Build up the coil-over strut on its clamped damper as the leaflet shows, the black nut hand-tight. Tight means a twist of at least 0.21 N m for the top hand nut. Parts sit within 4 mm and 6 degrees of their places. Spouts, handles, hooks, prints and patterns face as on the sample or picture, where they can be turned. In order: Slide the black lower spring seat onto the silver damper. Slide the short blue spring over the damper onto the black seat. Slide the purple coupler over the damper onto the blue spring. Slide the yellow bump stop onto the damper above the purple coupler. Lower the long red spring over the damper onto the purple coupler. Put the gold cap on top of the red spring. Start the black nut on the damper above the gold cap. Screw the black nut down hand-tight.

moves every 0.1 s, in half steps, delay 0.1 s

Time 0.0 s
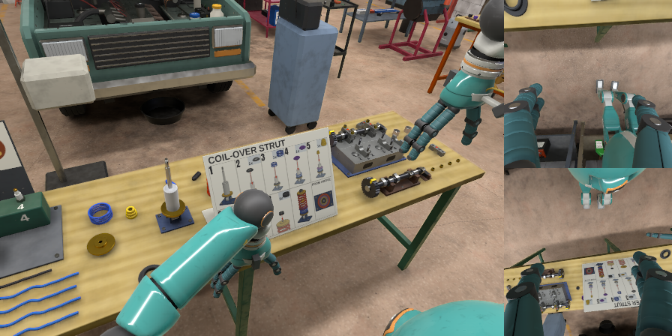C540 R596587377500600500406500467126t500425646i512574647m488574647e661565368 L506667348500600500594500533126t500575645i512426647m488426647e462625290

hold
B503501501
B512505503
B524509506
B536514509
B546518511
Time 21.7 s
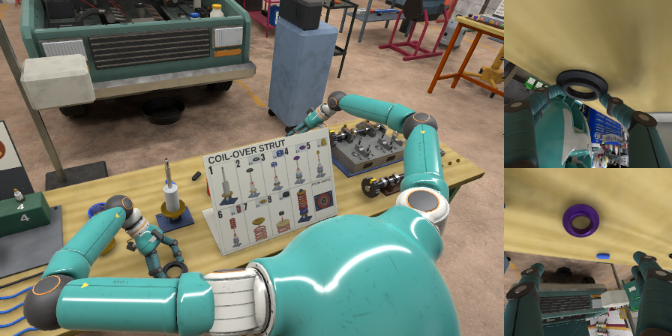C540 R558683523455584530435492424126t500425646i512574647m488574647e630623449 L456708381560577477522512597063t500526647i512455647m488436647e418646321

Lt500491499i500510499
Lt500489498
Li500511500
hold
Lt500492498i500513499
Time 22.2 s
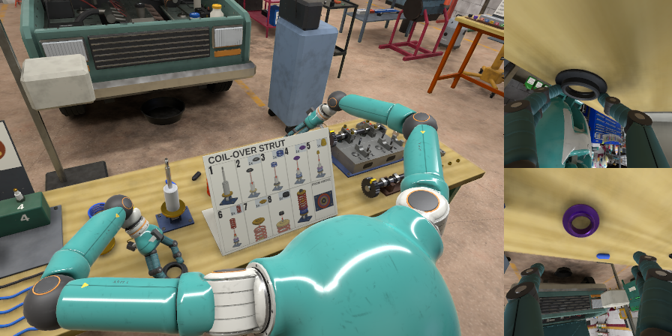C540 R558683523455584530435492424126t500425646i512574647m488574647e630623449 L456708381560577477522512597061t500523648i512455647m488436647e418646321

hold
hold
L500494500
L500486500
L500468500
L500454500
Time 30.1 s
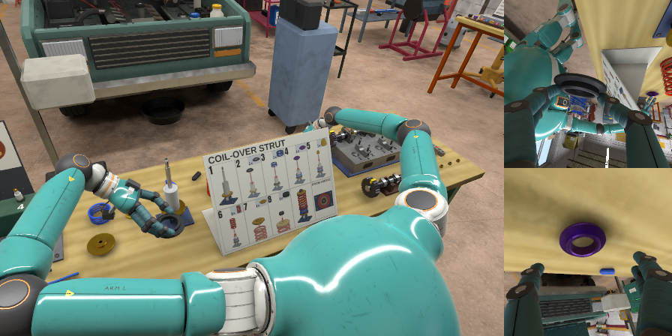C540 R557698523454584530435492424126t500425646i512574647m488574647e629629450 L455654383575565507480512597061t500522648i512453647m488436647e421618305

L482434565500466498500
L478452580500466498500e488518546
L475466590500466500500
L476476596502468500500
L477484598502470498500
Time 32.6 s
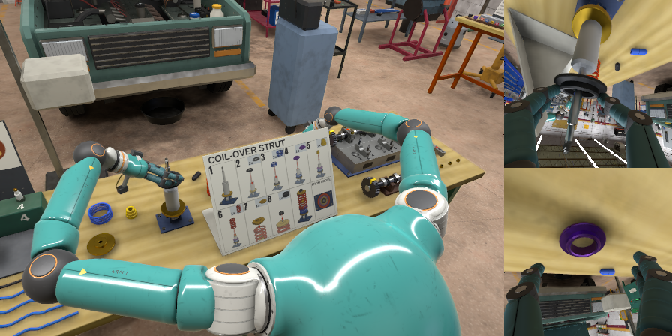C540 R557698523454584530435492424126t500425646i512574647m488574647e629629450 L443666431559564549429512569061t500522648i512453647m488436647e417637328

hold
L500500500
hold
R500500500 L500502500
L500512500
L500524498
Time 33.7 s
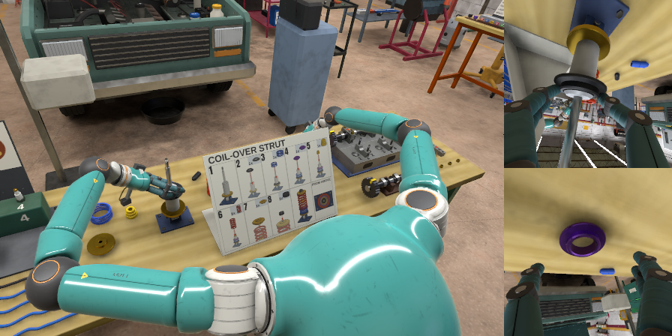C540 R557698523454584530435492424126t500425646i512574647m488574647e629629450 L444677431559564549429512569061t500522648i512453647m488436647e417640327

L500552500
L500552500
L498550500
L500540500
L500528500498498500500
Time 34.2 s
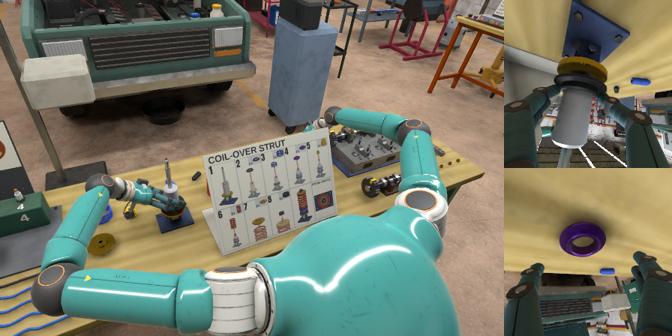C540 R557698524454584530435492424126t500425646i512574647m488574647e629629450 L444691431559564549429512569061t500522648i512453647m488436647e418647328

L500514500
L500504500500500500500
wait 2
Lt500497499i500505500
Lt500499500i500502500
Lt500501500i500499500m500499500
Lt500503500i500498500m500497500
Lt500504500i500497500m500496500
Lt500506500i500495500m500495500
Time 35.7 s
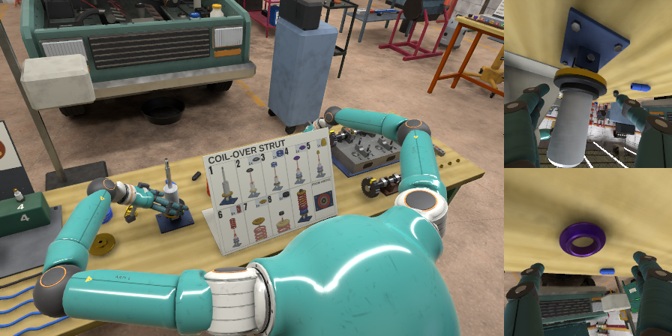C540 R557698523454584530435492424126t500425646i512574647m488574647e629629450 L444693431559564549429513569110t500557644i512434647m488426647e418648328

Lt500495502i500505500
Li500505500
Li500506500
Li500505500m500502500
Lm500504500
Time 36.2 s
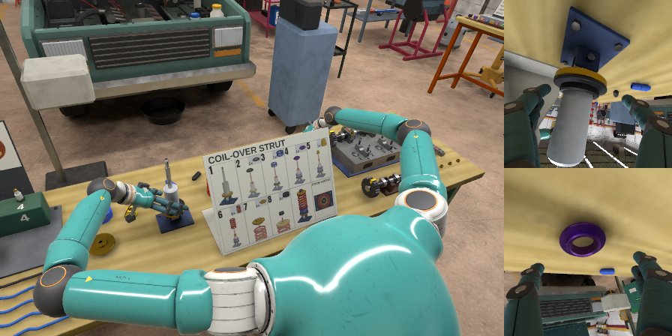C540 R557698523454584530435492424126t500425646i512574647m488574647e629629450 L444693431559564549429513569109t500559645i512440647m488426647e418647328

Lm500506500
Lm500506500
Lm500506500
Lm500506500
Lm500506500
Lm500506500
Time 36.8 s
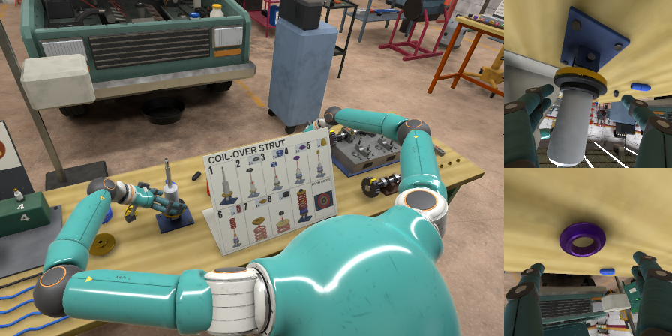C540 R557698523454584530435492424126t500425646i512574647m488574647e629629450 L444693431559564549429513569102t500559645i512442647m488437647e418647328

hold
hold
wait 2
L489484491t500497500i500505500m500504500
L477466481
L466452472t500497500i500505500m500504500
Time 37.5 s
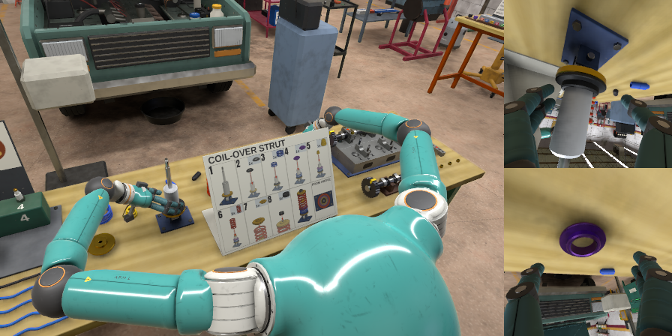C540 R557698524454584530435492424126t500425646i512574647m488574647e629629450 L441689429559564549428512569094t500557645i512446647m488445647e418645326

L457444465t500497500i500505500m500504500
L441442463498494502500t500497500m500504500
L431454467497488504500t500497500m500504500
L425484484495480509500t500497500
L423514500492474513500t500499500i500502500m500501500
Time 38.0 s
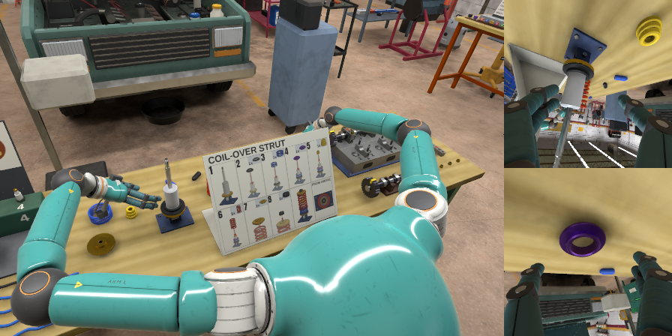C540 R557698523454584530435492424126t500425646i512574647m488574647e629629450 L427678421554567552424512564086t500553645i512450647m488450647e417637319

L425528510490468513500t500495500i500506500m500504500
L427530514490468513500t500499500i500502500m500501500
L427532514488468514500t500499500i500498500
L427532514487468512500i500497500m500499500
L427532514487466512500
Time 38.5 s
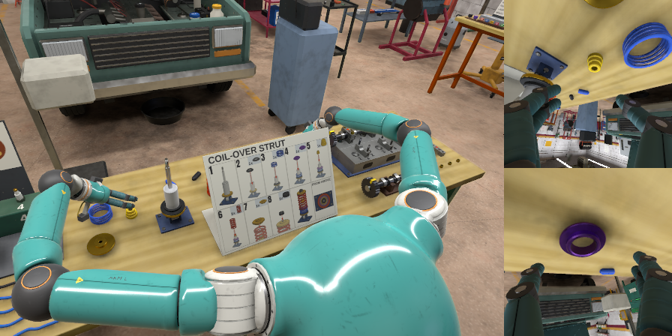C540 R557698523454584530435492424126t500425646i512574647m488574647e629629450 L406686424529577556408506538081t500550645i512452647m488452647e417636321

L427532514485468510500
L433528513485470510500
L441526512487474508500
L455520508491480507500
L471514506495486505500
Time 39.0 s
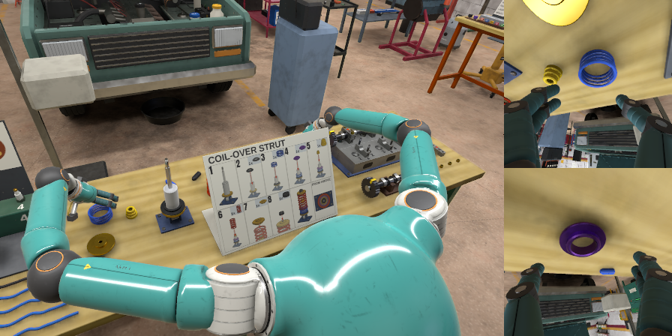C540 R557698524454584530435492424126t500425646i512574647m488574647e629629450 L387694427507586551401501512082t500550645i512451647m488451647e418639330

hold
L496502501
hold
hold
L502518502
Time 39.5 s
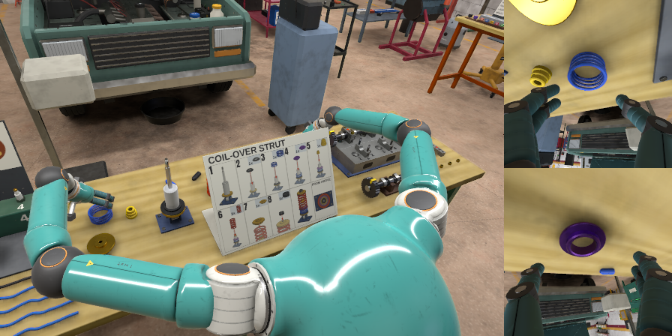C540 R557698523454584530435492424126t500425646i512574647m488574647e629629450 L385695428504586550400500508082t500550645i512451647m488451647e418639333

L502538502
L502550502498500500500
L500546500
L500538500
L500530500
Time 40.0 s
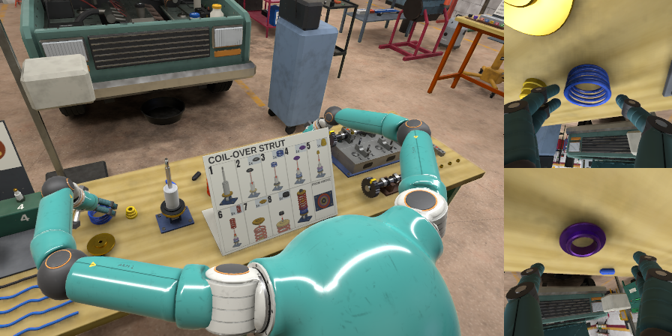C540 R557698523454584530435492424126t500425646i512574647m488574647e629629450 L385705428504587549400500508082t500550645i512451647m488451647e418643334

L500516500
hold
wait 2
Lt500491500i500509500m500508500
Lt500487500i500512500m500511500
Li500512500m500512500
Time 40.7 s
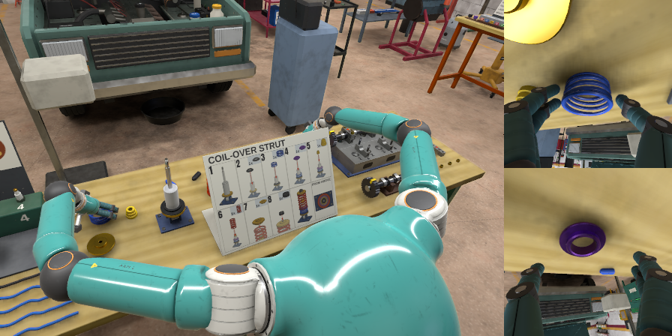C540 R557698523454584530435492424126t500425646i512574647m488574647e629629450 L385708428504587550400500508079t500548645i512453647m488453647e419645334

Lt500496500i500505500m500505500
Li500502500m500501500
Lt500492499i500505499m500504499
Lt500487498i500509499m500508499
Lt500486498i500510499m500510499
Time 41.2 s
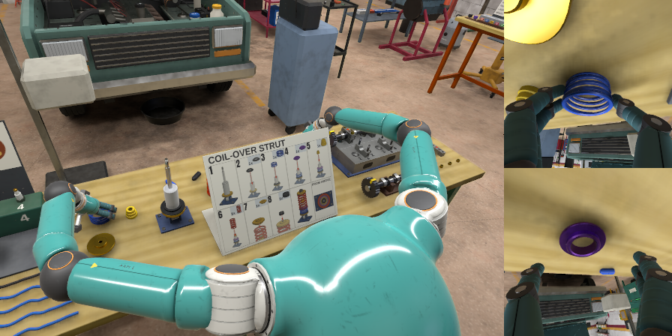C540 R557698523454584530435492424126t500425646i512574647m488574647e629629450 L385708428504587550400500508063t500540645i512460646m488460647e419645334

Lt500485498i500512499m500511499
hold
hold
L500482500
L500462500
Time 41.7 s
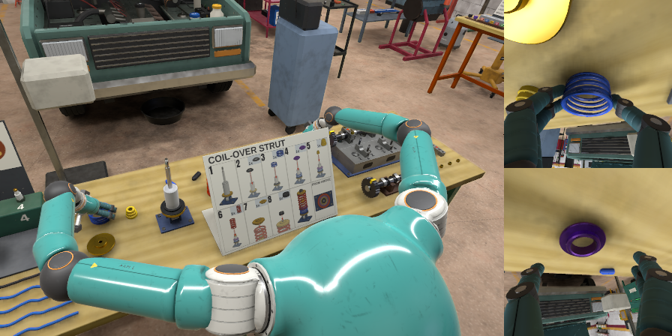C540 R557698523454584530435492424126t500425646i512574647m488574647e629629450 L385708428504587549400500508062t500540645i512461647m488461647e419645334

L500434500
L502416500
L502402500
L500396500
L500394500
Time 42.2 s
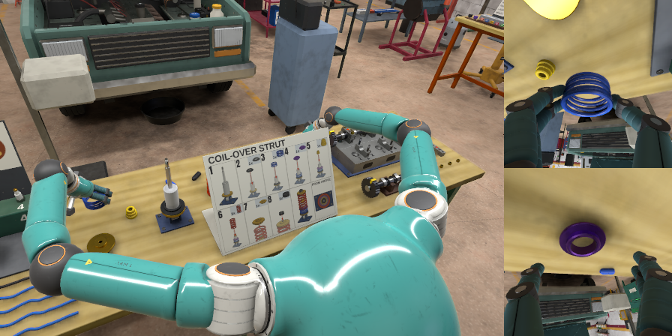C540 R557698523454584530435492424126t500425646i512574647m488574647e629629450 L385687428504587550400500508062t500540645i512461647m488461647e418637333

L502394500
L502396500500500498500
L506396499
L518398500
L534402500
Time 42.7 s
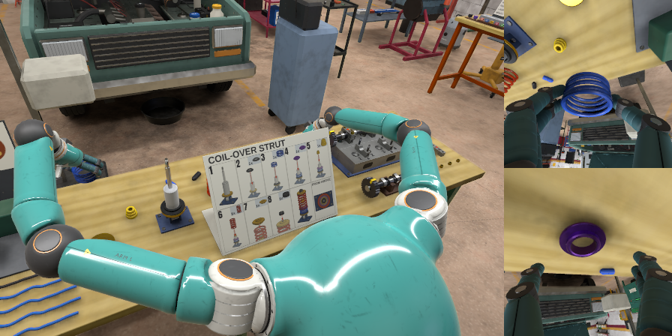C540 R557698524454584530435492424126t500425646i512574647m488574647e629629450 L386658428504587549400500508062t500540645i512461647m488461647e419627335

L554414499
L570428499e502466486
L587446499
L597462499
L603478501498500498500
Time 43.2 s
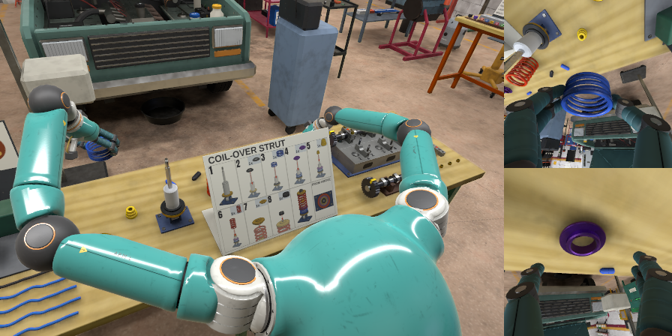C540 R557698523454584530435492424126t500425646i512574647m488574647e629629450 L404638428503587550400500507062t500540645i512461647m488461647e420617333

L603482501
L605486498
L605486498
L599486499
L591488500498502498500
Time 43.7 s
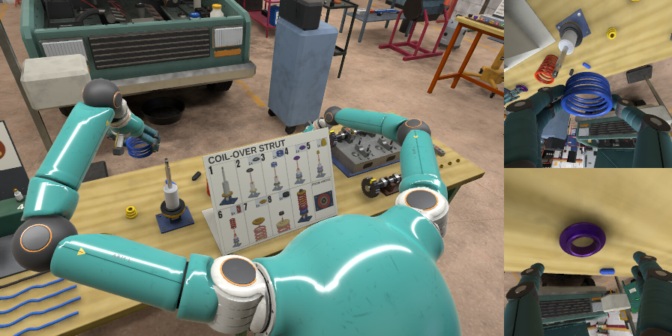C540 R557698523454584530435492424126t500425646i512574647m488574647e629629450 L435634427503587549400500507062t500540645i512461647m488461647e420615332

L571490501
L546492500
L522496499
hold
hold
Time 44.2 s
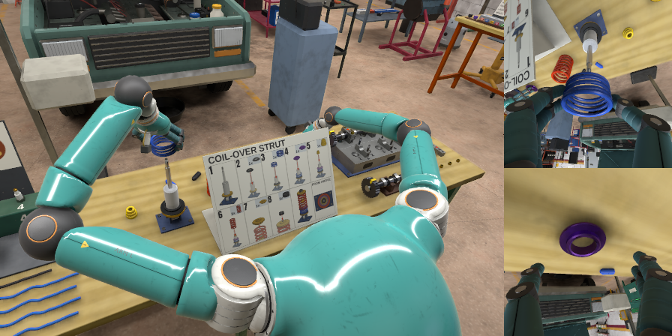C540 R557698523454584530435492424126t500425646i512574647m488574647e629629450 L446632427504587548400501507062t500540645i512461647m488461647e421614335

hold
L501524504496500501500
L499550506494500503500e498510500
L499574506e495516493
L499588504498500500500e492522485
L498596500
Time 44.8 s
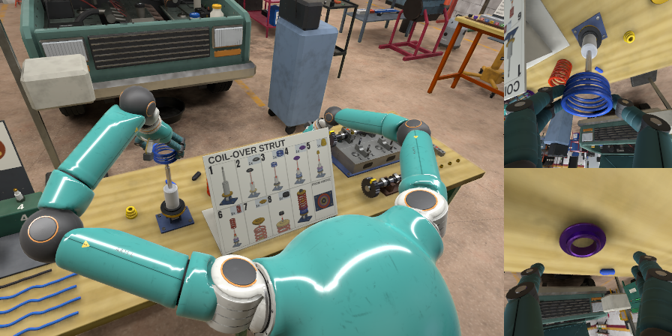C540 R557698523454584530435492424126t500425646i512574647m488574647e629629450 L446642428503589546400500508062t500540645i512461647m488461647e420616335

L500600500
L500600500
L498598500
L498596500
L500588500500500502500
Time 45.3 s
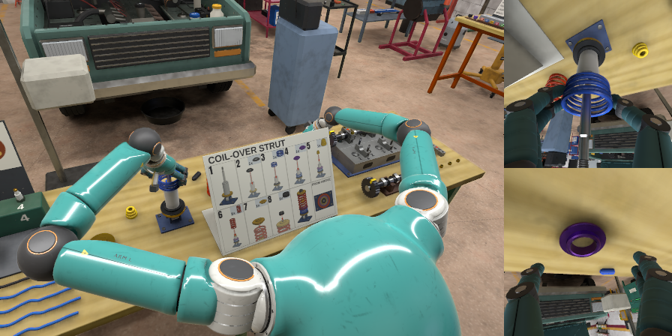C540 R557698523454584530435492424126t500425646i512574647m488574647e629629450 L446671428504589546400500508062t500540645i512461647m488461647e418626331

L500568500
L500546500
L500522500
L502506500
hold
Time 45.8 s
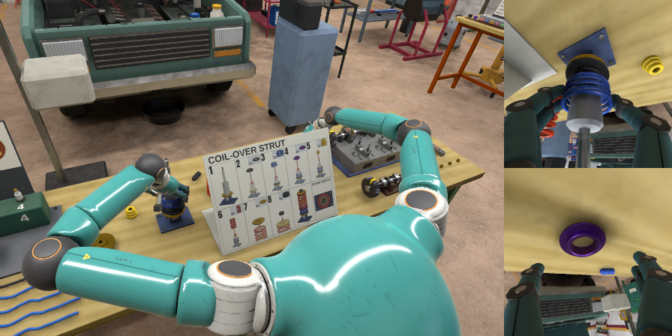C540 R557698523454584530435492424126t500425646i512574647m488574647e629629450 L446685428503589546400499508062t500540645i512461647m488461647e418630331

hold
L499512496
L499522496500498498500
L499526496
L502520500500500500500e500500502
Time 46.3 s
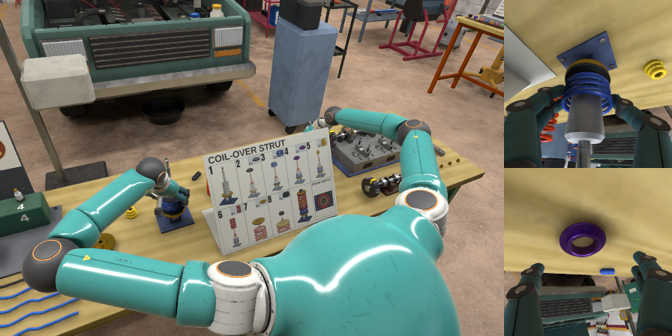C540 R557698523454584530435492424126t500425646i512574647m488574647e629629450 L446688428503589546400500507062t500540645i512461647m488461647e418631331

L502512500
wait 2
L500500500t500490499i500509499m500508499
Lt500497500i500503500m500503500
Lt500501500i500499500m500499500
Lt500502500i500498500m500498500
Lt500503500i500497500m500497500
Lt500504500i500496500m500496500
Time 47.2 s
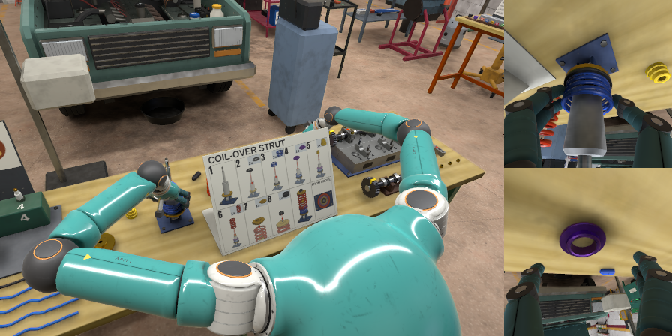C540 R557698523454584530435492424126t500425646i512574647m488574647e629629450 L446690428503589546400500507067t500543645i512459647m488459647e418631331

Lt500510500i500490500m500490500
Li500492500
Lm500494500
Lt500502500
hold
hold
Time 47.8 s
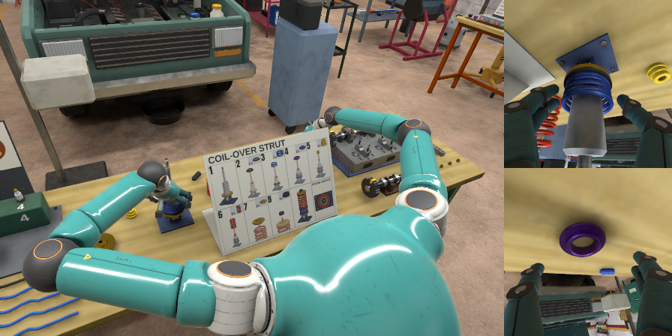C540 R557698523454584530435492424126t500425646i512574647m488574647e629629450 L446690428503589546400500507085t500552646i512450647m488449647e418631331

hold
Rt500508500i500492500m500492500 L499482490
Rt500512500i500488500m500488500 L497462478
Rt500511500i500489500m500489500 L498442466
Rt500508499i500490499m500490499 L499434460
Rt500507500i500490500m500490500 L497440464
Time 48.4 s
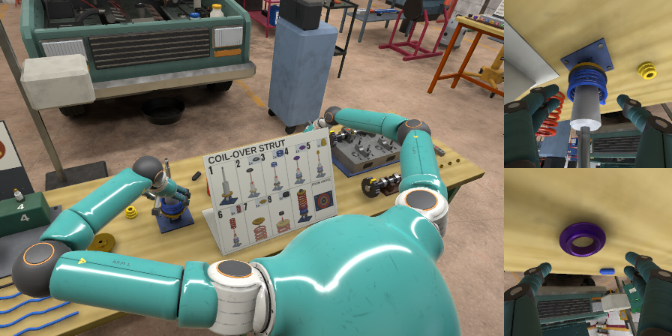C540 R557698523454584530435492424107t500437646i512561647m488561647e629629450 L446681422503589546400500507086t500552646i512450647m488449647e418627327

Rt500506500i500496500m500496500 L498456472
Rt500506500i500496500m500496500 L500476484
Rt500498500 L499492496
Rt500498500
Rt500499500
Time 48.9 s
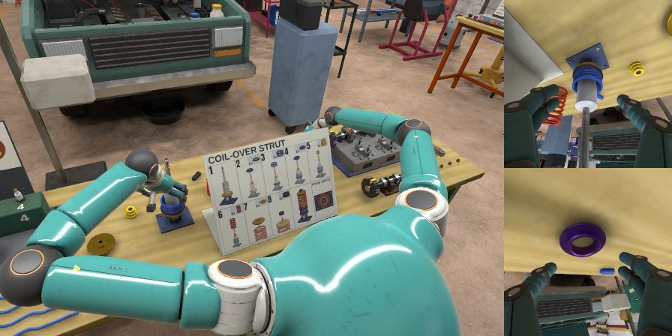C540 R557698523454584530435492424093t500443646i512553647m488553647e629629450 L445673417503589546400500507086t500552646i512450647m488449647e418622320

R500502500t500506500i500496500m500496500 L500500500
R502516502t500503500i500499500m500499500
R503530504t500507500i500495500m500495500
R503538504t500501500i500502500m500502500
R500538502i500502500m500502500
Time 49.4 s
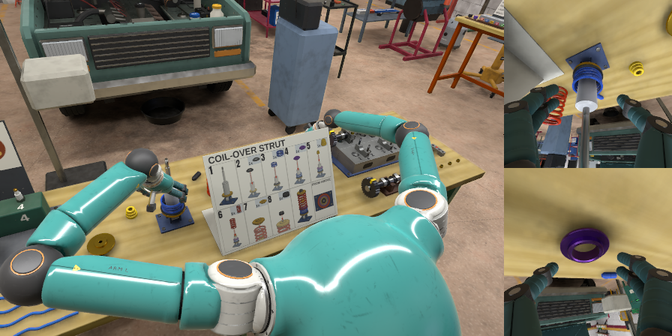C540 R558702524454584530435492424084t500448646i512549647m488549647e628631450 L446673417503589545400500507086t500552646i512450647m488449647e418622320

R500532500
R500524500
R500512500
hold
hold
R500506498t500509500i500492500m500492500
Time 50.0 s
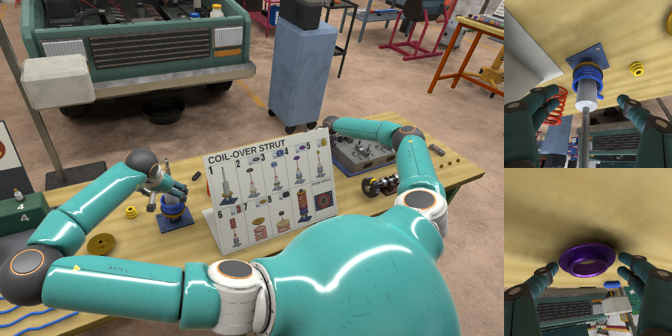C540 R558708524454584530435492424088t500447646i512552647m488552647e627635450 L445673417503589546400500507086t500552646i512450647m488449647e418622320

Rt500512500i500488500m500488500
R500508498t500512500i500488500m500488500
Ri500501500m500495500
Rt500495500m500495500
Rt500501500i500495500m500497500
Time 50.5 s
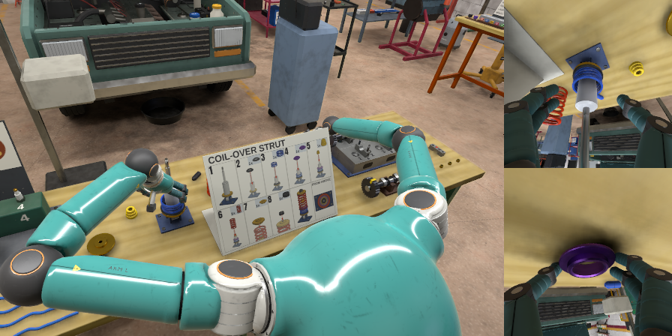C540 R558708524454583531435493424073t500454646i512546647m488540647e627635450 L446673417503589546400500507086t500552646i512450647m488449647e418622320

Rt500506500i500490500m500494500
R500506498t500512499i500487499m500492499
R500502498i500489499
R500488498t500515499i500486499m500492499
R500468498t500515499m500491499
